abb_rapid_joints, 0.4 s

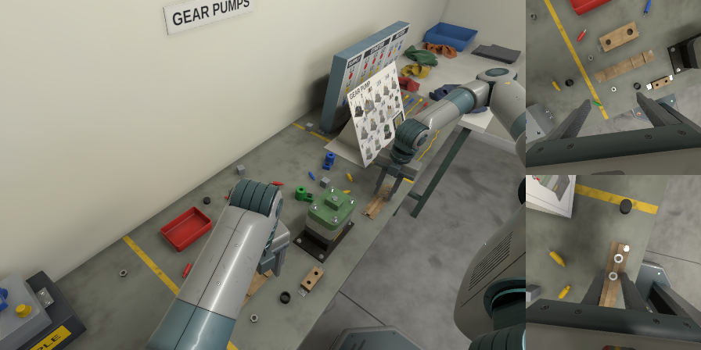R joints 87 66 -107 138 -106 78 -21, 394 -311 23, 0 0 -100, -100 -9 0, 36. L joints 101 61 -95 129 97 -90 53, 464 297 171, 0 -1 -100, -26 -96 0, 108. Torso joints 716. Base. Camera 271 525 777, 45 -56 -69, -76 -65 4
T_ROB_R: MoveAbsJ [86.8,65.8,-106.5,138.4,-105.8,78.4,-20.6], vmax, fine, tool0;
T_ROB_R: g_MoveTo 36.4;
T_ROB_L: MoveAbsJ [101.1,60.8,-94.7,128.8,97.3,-90.2,52.6], vmax, fine, tool0;
T_ROB_L: g_MoveTo 107.9;
Set_torso [716.0];
Set_base [0.0,0.0,0.0];

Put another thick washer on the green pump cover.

T_ROB_R: MoveAbsJ [86.7,65.8,-106.5,138.4,-105.8,78.4,-20.6], vmax, fine, tool0;
T_ROB_R: g_MoveTo 0.4;
